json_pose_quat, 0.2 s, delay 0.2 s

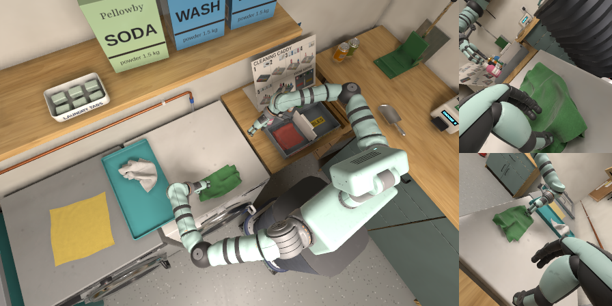R 483 -35 154, 1 3 -100, 11 99 3, 50, tips 13 8 105, 17 71 106, 3 71 105. L 426 328 27, -1 -14 -99, 6 99 -14, 30, tips 13 -18 104, 18 -61 105, 3 -60 105. Base. Camera 132 453 1234, 29 -26 -92, -59 -80 4
{"right": {"position": [0.483, -0.035, 0.154], "rotation": [0.003, 0.057, 0.998, 0.014], "gripper": 0.050, "thumb": [0.013, 0.008, 0.105], "index": [0.017, 0.071, 0.106], "middle": [0.003, 0.071, 0.105]}, "left": {"position": [0.426, 0.328, 0.027], "rotation": [0.003, -0.031, -0.997, 0.069], "gripper": 0.030, "thumb": [0.013, -0.018, 0.104], "index": [0.018, -0.061, 0.105], "middle": [0.003, -0.060, 0.105]}, "base": [0.000, 0.000, 0.000]}

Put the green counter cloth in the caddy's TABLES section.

{"right": {"position": [0.481, -0.019, 0.152], "index": [0.018, 0.070, 0.106]}, "left": {"position": [0.427, 0.330, 0.033], "gripper": 0.038, "thumb": [0.013, -0.012, 0.105], "index": [0.018, -0.067, 0.106], "middle": [0.003, -0.067, 0.106]}}
